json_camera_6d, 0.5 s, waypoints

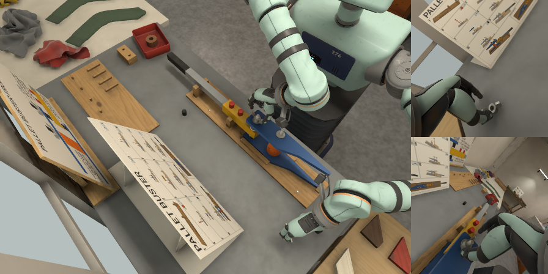R 154 -70 792, 0 50 87, -68 -64 37, 29, tips 21 11 104, 11 69 105, 5 37 62. L 230 253 742, 1 49 87, 88 -42 22, 18, tips 13 -18 104, 13 -61 105, 5 -37 63. Base. Camera 1669, -1 -49 -87
{"right": {"position": [0.154, -0.070, 0.792], "rotation": [-0.734, 0.591, -0.334, -0.679, -0.636, 0.366], "gripper": 0.029, "thumb": [0.021, 0.011, 0.104], "index": [0.011, 0.069, 0.105], "middle": [0.005, 0.037, 0.062]}, "left": {"position": [0.230, 0.253, 0.742], "rotation": [-0.472, -0.765, 0.437, 0.881, -0.416, 0.224], "gripper": 0.018, "thumb": [0.013, -0.018, 0.104], "index": [0.013, -0.061, 0.105], "middle": [0.005, -0.037, 0.063]}, "base": [0.000, 0.000, 0.000]}

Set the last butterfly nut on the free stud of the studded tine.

{"right": {"position": [0.154, -0.073, 0.787], "rotation": [-0.727, 0.598, -0.337, -0.687, -0.631, 0.361], "gripper": 0.021, "thumb": [0.013, 0.016, 0.105], "index": [0.013, 0.063, 0.105], "middle": [0.005, 0.037, 0.062]}, "left": {"position": [0.230, 0.253, 0.743], "rotation": [-0.472, -0.766, 0.437, 0.881, -0.416, 0.223], "gripper": 0.018, "thumb": [0.013, -0.019, 0.104], "index": [0.013, -0.061, 0.105], "middle": [0.005, -0.037, 0.063]}, "base": [0.000, 0.000, 0.000]}
